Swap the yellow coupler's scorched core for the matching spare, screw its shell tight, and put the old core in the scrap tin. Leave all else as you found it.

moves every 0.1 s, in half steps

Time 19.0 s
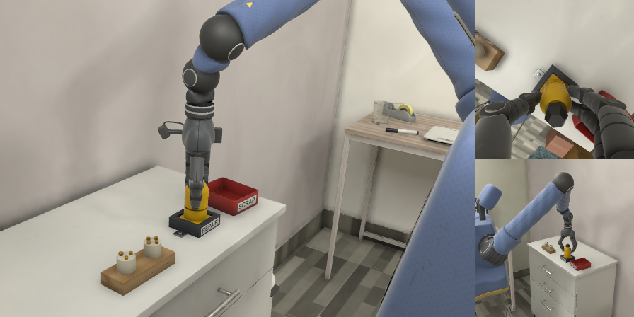C520 R484618514500600500492500600045t500466676i515532678m485533678e576475542

R501498498t500497500i500503500m500503500
Rt500497500i500504500m500504500
Rt500495500i500506500m500505500
Rt500495500m500503500
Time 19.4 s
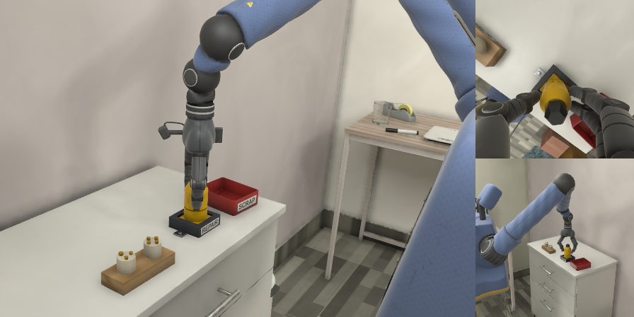C520 R484618514500600500490500599052t500462676i515536678m485537678e576476543

Rt500497500i500503500m500502500
R499498497500516500500e498528528
R500498496500538500500e499544546
R501500498500566500500
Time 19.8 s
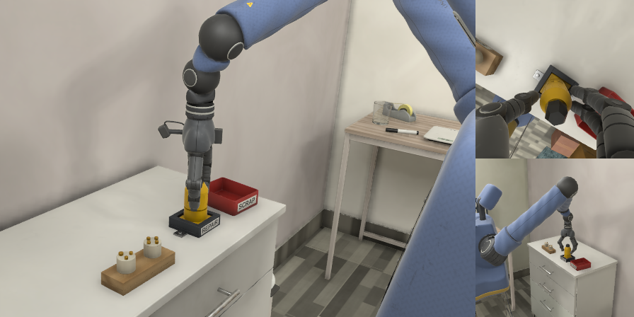C520 R484618514500600499509501600057t500459676i515539678m485539678e577480548

R499498497502588501500
R497496497502598501500
R499498497500600500500e496528523
R499498497500602500500
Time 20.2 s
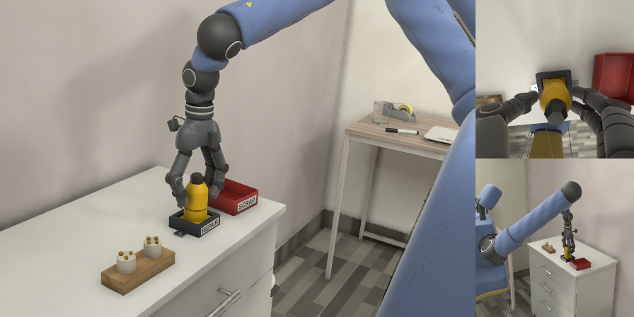C520 R484618515500600500573500568057t500459676i515539678m485539678e576486554

R499498497500602500500
R498498499502600501500e498528523
R500498500502600501500
R501498498500600500500e498524519
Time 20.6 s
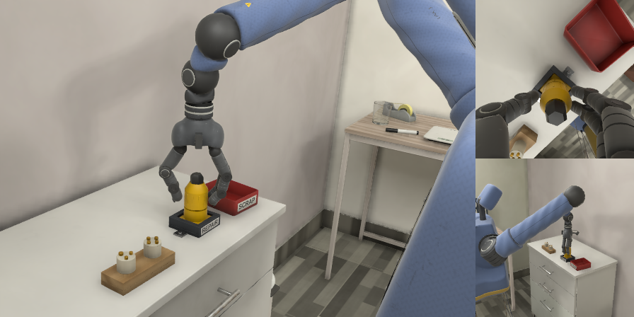C520 R484618515500600500600500501057t500459676i515539678m485539678e576492558

R501498498499600502500
R501498498502598501500
R501498498500596500500e496520514
R499498497500592500500e499504502
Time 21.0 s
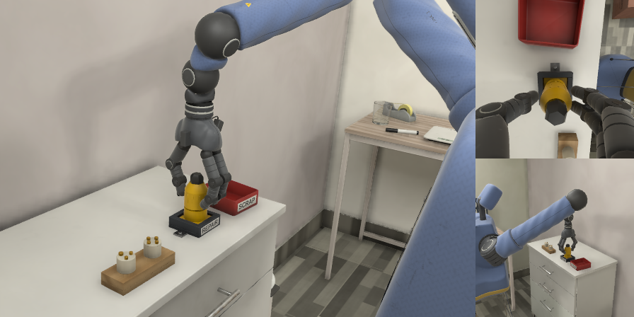C520 R484618515500600500576500434057t500459676i515539678m485539678e576496562

R502498496500590500500
R502498496502592501500e499520513
R501498498502596501500
R501498498500596500500e497522516
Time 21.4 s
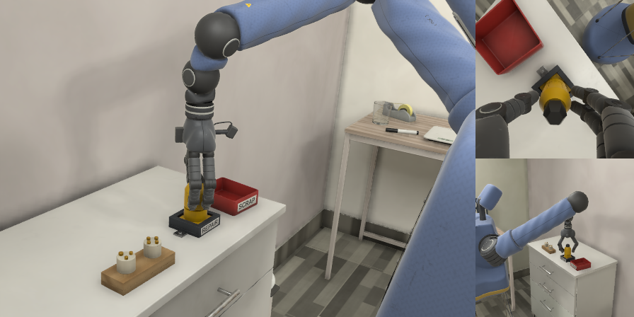C520 R484618515500600500516500401057t500459676i515539678m485539678e576499563

R502498496499596502500
R502498496499598502500e500524515
R503500497500598500500
R502496496500596500500
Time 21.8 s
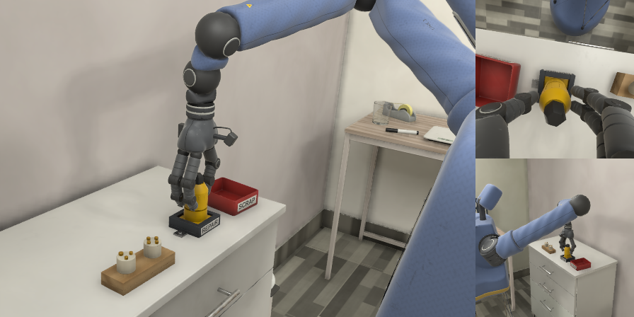C520 R485618515500600500447500415057t500459676i515539678m485539678e576503566

R502498496500596500500e497522512
R500498496500598500500
R500496496502598501500
R500498496502596501500t500501500i500498500m500499500e497520512
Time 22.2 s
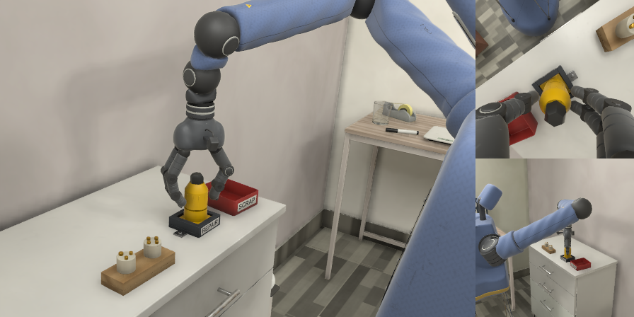C520 R485618515500600500404500471057t500459676i515539678m485539678e575508569

R502500496500582500500t500504500i500495500m500495500e500500500
R501498498500564500500i500495500
R501496498500538500500t500504500i500495500m500495500
Rt500504500i500495500m500495500
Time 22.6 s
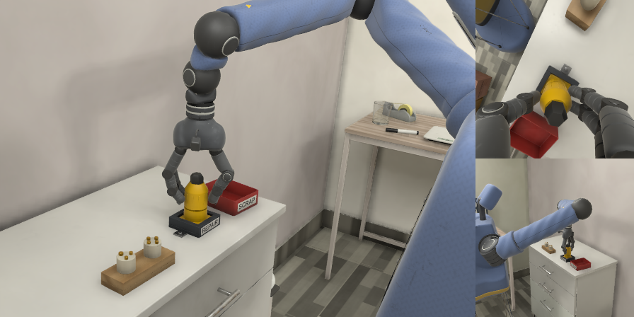C520 R485618515500600500401500511048t500464676i515534678m485534678e575508569

Rt500504500i500495500m500495500
R500498496500496500500t500504500i500499500m500501500
R500498496500482500500t500507499i500494499m500495499e501494498
R501498498500464500500t500517495i500486496m500486496
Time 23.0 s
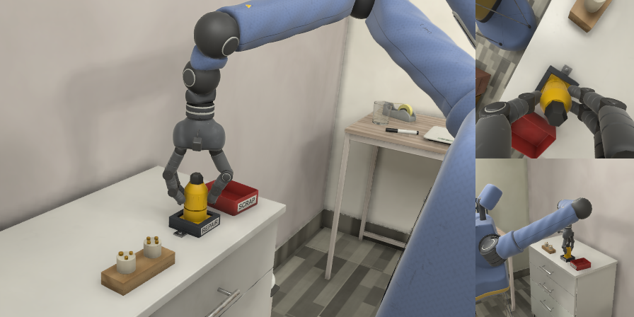C520 R485618515500600500400500502044t500466677i515532679m485533678e575508569

R501498498500440500500t500527490i500477492m500477493
R501498498500418500500t500527490i500476492m500477493e503486493
R501496498500404500500t500528490i500476493m500476493
R501496498501402498500
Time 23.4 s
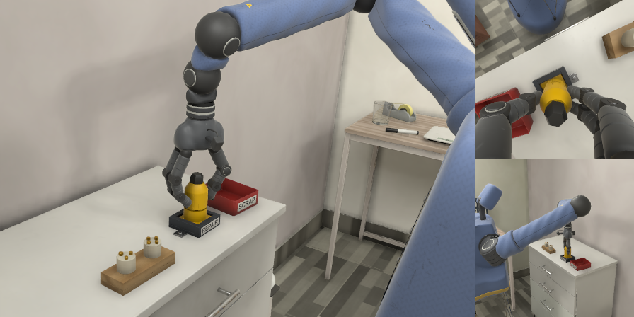C520 R485618515500600500417500444041t500468676i515531678m485532678e575504567

R499496497501402498500e501480487
R498498499500404500500i500476492
R499496497500402500500e503480488
R501496498500402500500
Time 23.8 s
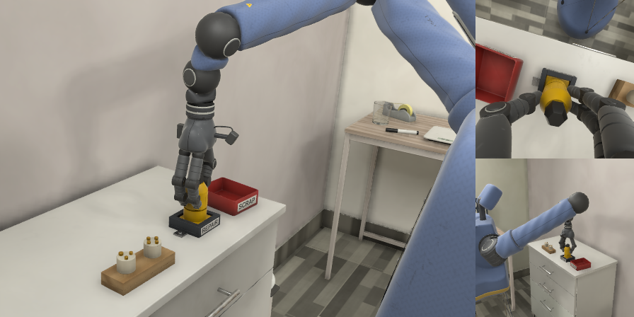C520 R484618515500600500475500403041t500468676i515531678m485532678e576500564

R499496497501402498500e500480487
R499496497501404498500
R499496497500402500500e500480485
R499498497500402500500
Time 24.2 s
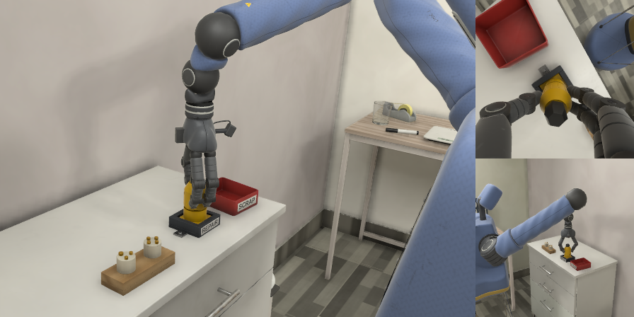C520 R484618515500600500544500410041t500468676i515531678m485532678e576495561

R499496497500404500500e501478483
R500496496500402500500
R500498496501400498500
R500496496501400498500e498478481
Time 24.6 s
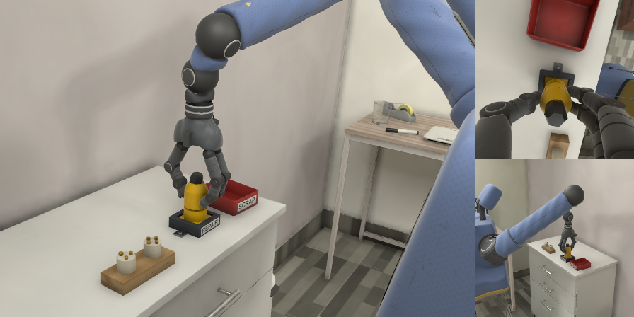C520 R484618515500600500593500462041t500468676i515531678m485531678e576490557

R500496496500400500500
R502496496500398500500e502476481
R501498498500398500500
R502498496501398498500e499476478
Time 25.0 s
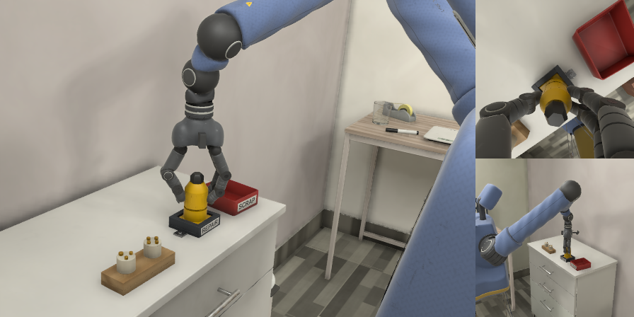C520 R484618515500600500593500536041t500468676i515531678m485531678e576485553

R502496496501398498500
R502496496501398498500e498476475
R501496498500398500500
R501496498500398500500e499476473
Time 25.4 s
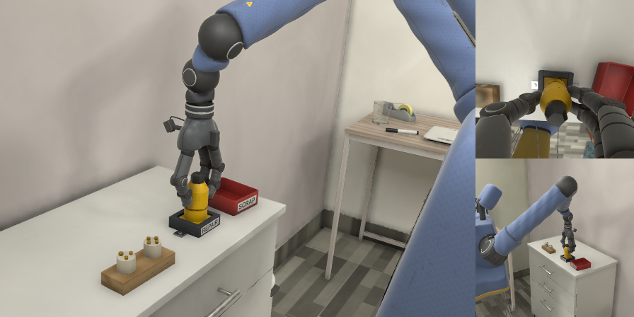C520 R484618514500600500544500590041t500468676i515531678m485532678e576479547

R501496498501400498500t500523493i500481495m500481495
R502496496501416498500t500509498i500493499m500493499e498500499
R501498498500440500500t500499500i500501500m500501500e500518520
R502498501500466500500t500498500i500502500m500502500
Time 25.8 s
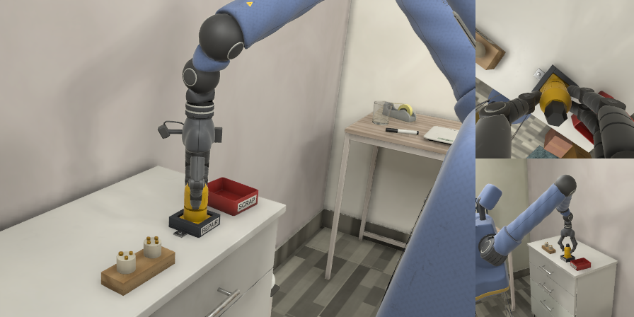C520 R484618515500600500491500600044t500465676i515532679m485533678e577478546

Rt500497500i500503500m500503500
Rt500497500i500504500m500504500
R500498496t500495500i500506500m500505500
hold
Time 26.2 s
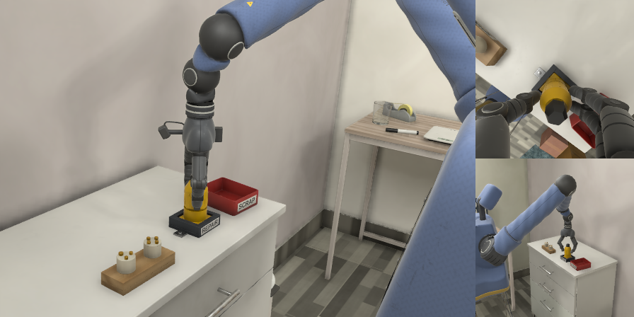C520 R484618514500600500489500599053t500461676i515537679m485537678e577478546

hold
R499498497500520500500
R499498497500544500500
R499498497502570501500
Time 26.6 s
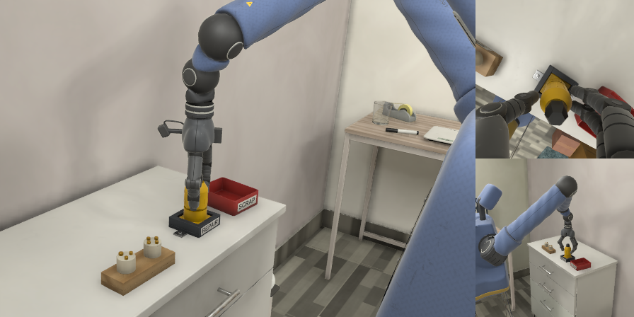C520 R484618515500600500511500599057t500460676i515539679m485539678e576479547

R499498497502590501500
R499498497499600502500e499528526
R499498497499602502500
R501498498500602500500
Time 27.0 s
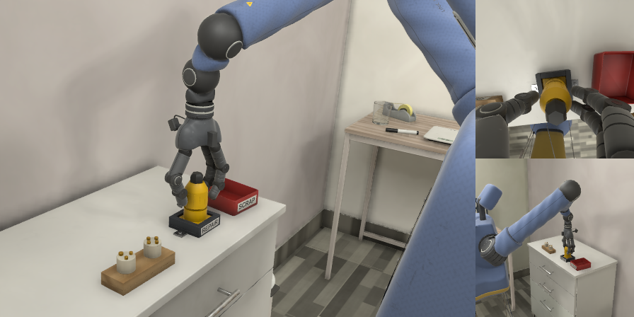C520 R484618514500600500574500567057t500460676i515539679m485539678e577484552

R499498497500602500500e495530524
R498498499502602501500
R501498498502600501500
R501498498500602500500e499528522
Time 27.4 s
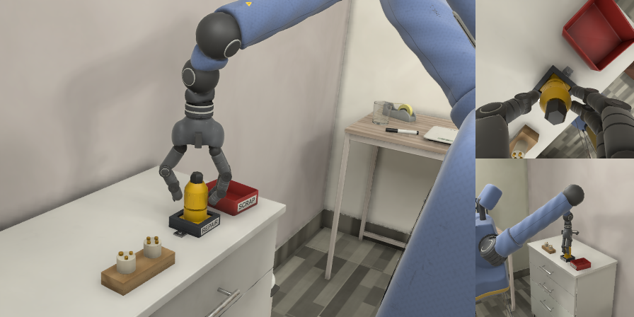C520 R484618515500600500600500498057t500460676i515539679m485539678e576490557

R501498498499600502500
R499496497502598501500
R501498498500596500500e494524517
R501500498500598500500
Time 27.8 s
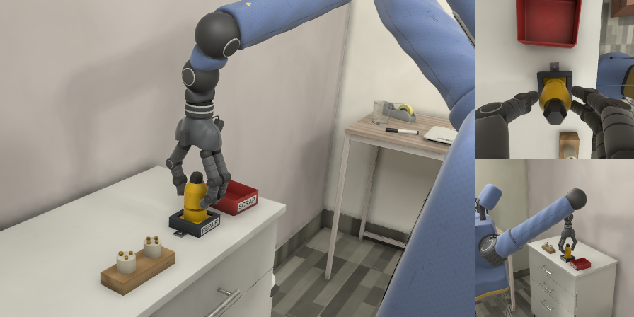C520 R484618515500600500574500432057t500460676i515539679m485539678e576495561

R501498498500598500500
R502498496500596500500e497526516
R501498498502596501500
R502498496502596501500e499520513
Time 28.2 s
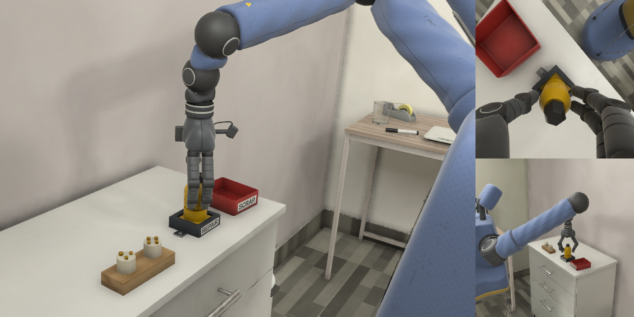C520 R484618515500600500511500401057t500460676i515539679m485539678e576500564

R502498496500596500500
R502498496499596502500e500524515
R501498498499598502500
R502498496500598500500e498524514
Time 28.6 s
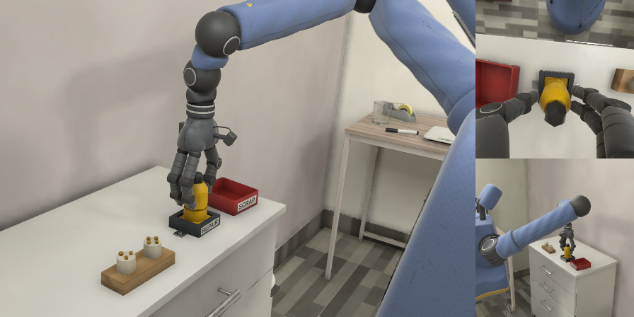C520 R485618515500600500442500419057t500460676i515539679m485539678e576504567

R500498496500596500500
R500498496502596501500e496520509
R502498496500596500500
R502498496500592500500t500505501i500494500m500495500e498514508
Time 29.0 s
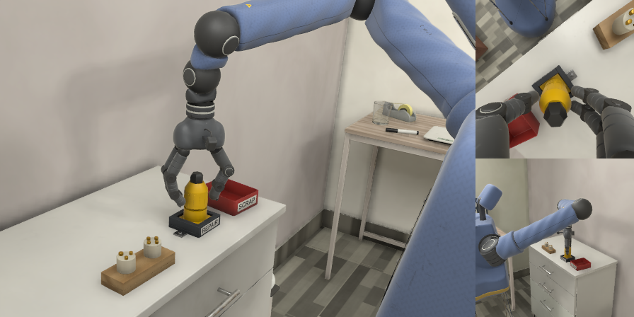C520 R485618515500600500403500476057t500460676i515539679m485539678e575509569

R501498498500576500500e500498500
R500496496500556500500t500505500i500494500m500495500
R500496496500528500500t500506500i500494500m500495500
Rt500506500i500494500m500499500
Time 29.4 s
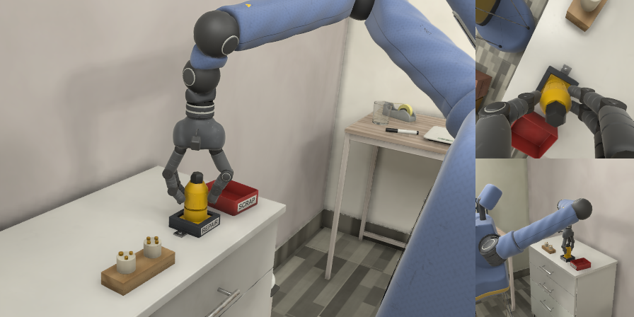C520 R485618515500600500400500509045t500465677i515532679m485534678e575509569

R501498498t500501500i500499500
R501498498502492501500t500512496i500491497m500490497
R501500498502474501500t500523492i500482494m500481495
R501498498500454500500t500530488i500476492m500476493e502490495
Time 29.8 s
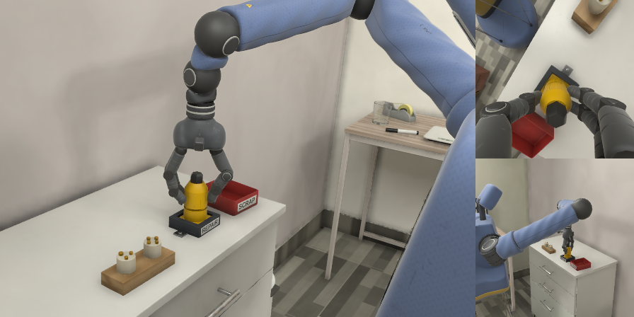C520 R485618515500600500400500497042t500467676i515531678m485533678e575508569

R500496500500430500500
R500496500501412498500t500529489m500476493
R499498497501404498500e501482489
R499498497501402498500i500476493
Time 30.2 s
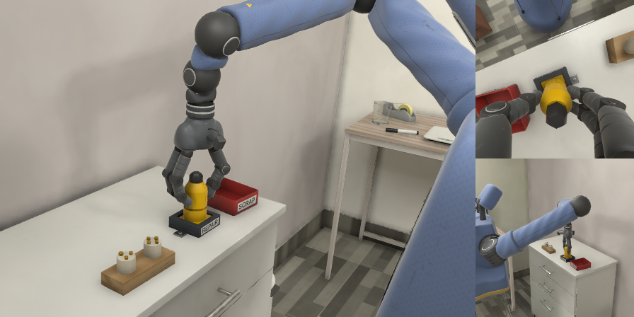C520 R485618515500600500422500438041t500468676i515531678m485533678e575505567

R499496497500402500500e504482491
R498498499501404498500
R498498499501404498500e501480487
R499496497500402500500
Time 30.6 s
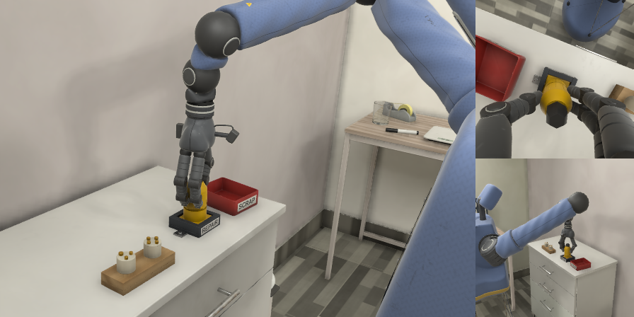C520 R484618515500600500482500402041t500468676i515531678m485533678e576500564

R499498497500402500500e501482487
R499498497501402498500
R499498497501402498500e499478484
R499498497500404500500
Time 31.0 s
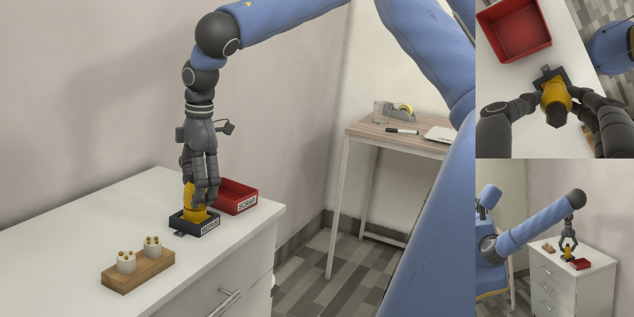C520 R484618515500600500552500415041t500468676i515531678m485533678e576495561

R499498497500404500500
R500498496500402500500e499478482
R500498496502400501500
R500496496502400501500
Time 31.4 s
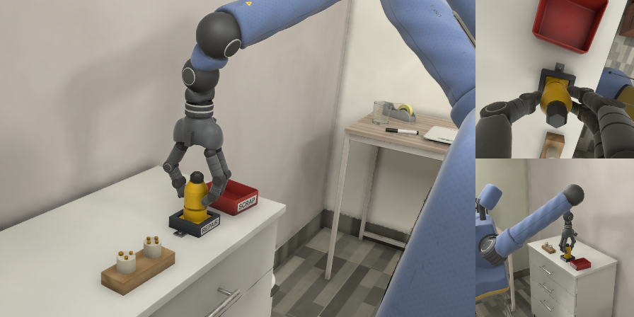C520 R484618515500600500596500471041t500468676i515531678m485533678e576490557

R500498496501398498500e499478482
R500498496501398498500
R502498496500398500500e501476478
R502496496500398500500
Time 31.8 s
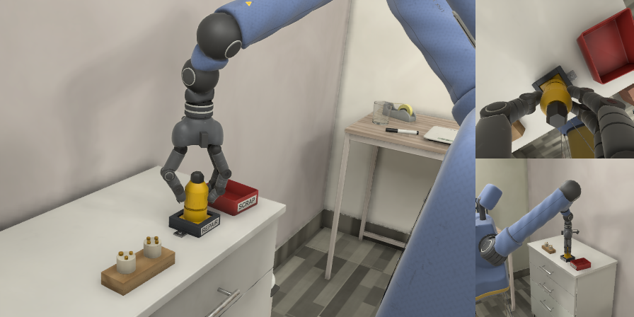C520 R484618515500600500590500544041t500468676i515531678m485533678e576485552

R502496496501400498500
R502498496501400498500e497478477
R501498498501398498500
R503496499500398500500
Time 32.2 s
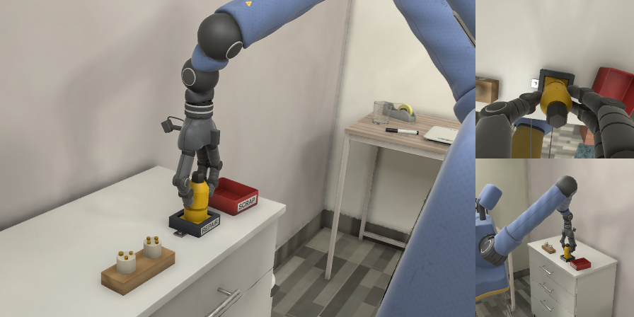C520 R484618514500600500544500590041t500468676i515531678m485533678e576479547

R503496499500406500500
R503496499500426500500e501496494
R502494496501450498500
R501488498500476500500
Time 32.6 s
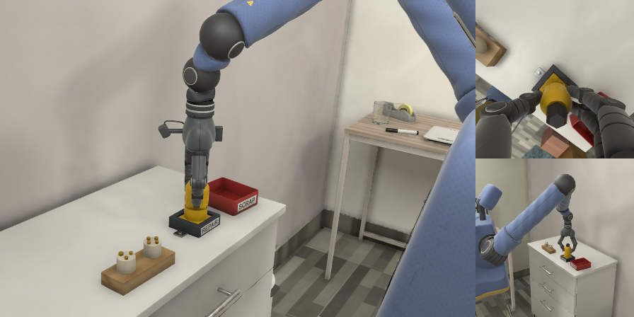C520 R484617515500600500488500599041t500468676i515531678m485533678e577477544

R499480497
R499478497
R500482496
R499488497
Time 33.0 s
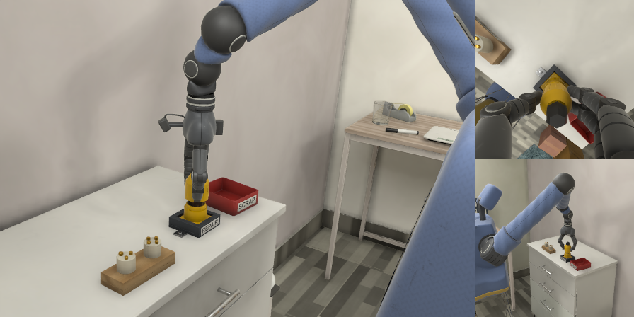C520 R484614514499600500487500599041t500468676i515531678m485533678e579475544

R501492498
R501494498
hold
hold
hold
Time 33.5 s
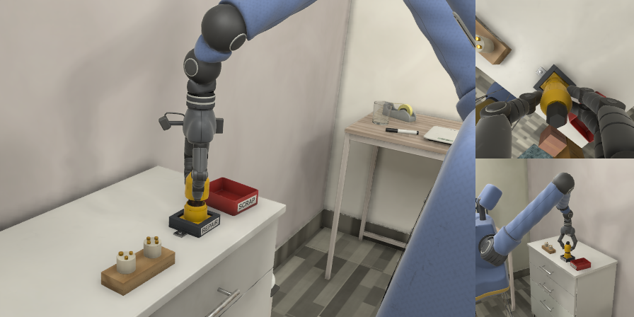C520 R484613515500600500487500599041t500468676i515531678m485533678e579475543

R499486497
R496474498
R484468506
R467472515
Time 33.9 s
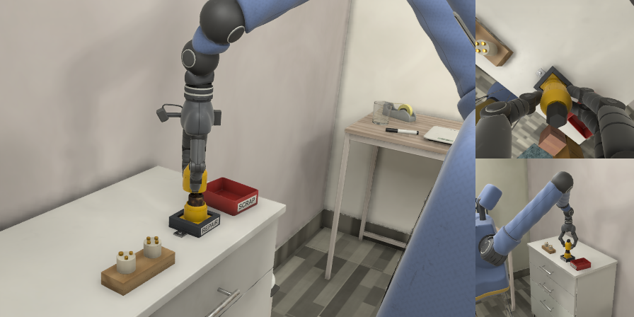C520 R482608516499600500487500599041t500468676i515531678m485533678e580473542

R441488528501500498500
R422504537
R418528540
R426544537e432540495
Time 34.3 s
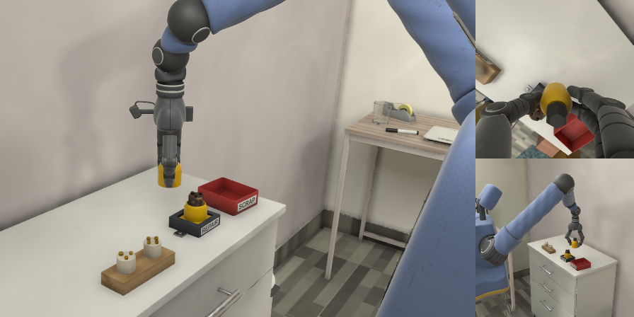C520 R466612524501600499487501599041t500468676i515531678m485533678e569478540

R443560529
R456566519
R475566511
R492556503e476548529
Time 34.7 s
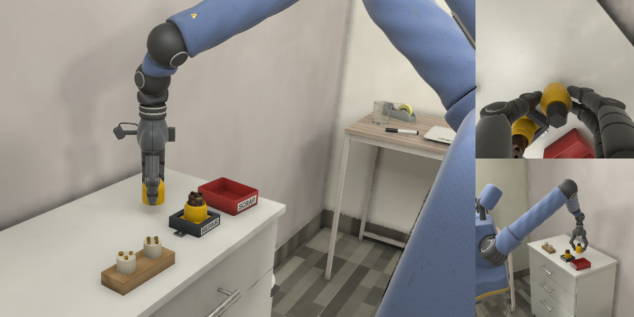C520 R458626528501600500487501599041t500468676i515531678m485533678e557487541

R501540498e489544534
R502526496t500521493i500482495m500482495e493538530
R502514496t500507498i500494499m500494499
R500508496t500499500i500501500m500501500
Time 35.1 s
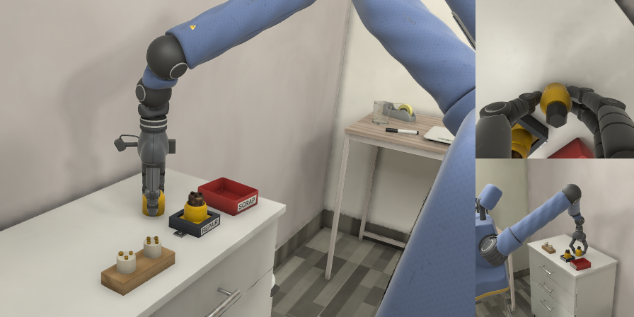C520 R458631528500600500487500599043t500467676i515531678m485533678e556494546

Rt500498500i500502500m500502500
Rt500498500i500503500m500503500
R501498498t500497500i500504500m500504500
Rt500489500i500512500m500511500
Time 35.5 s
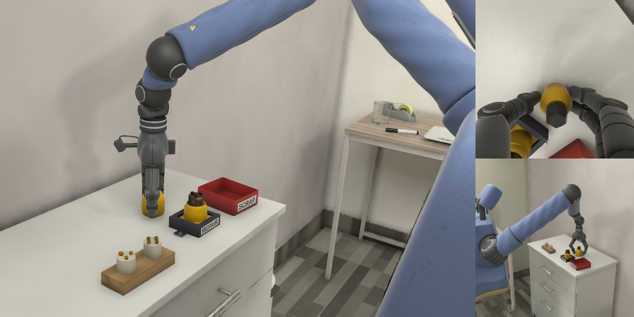C520 R458632528500600500487500599050t500463676i515535678m485537678e555494546

Rt500491500i500510500m500508500
Rm500505500
Ri500502500
R501490498500498500500
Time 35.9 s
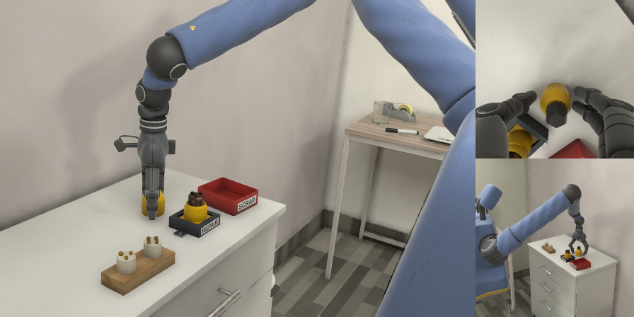C520 R458631528500600500487500599066t500456676i515543678m485544678e556494546

R501476498
R499454497
R500434496
R505420494t500508501i500491500m500492500
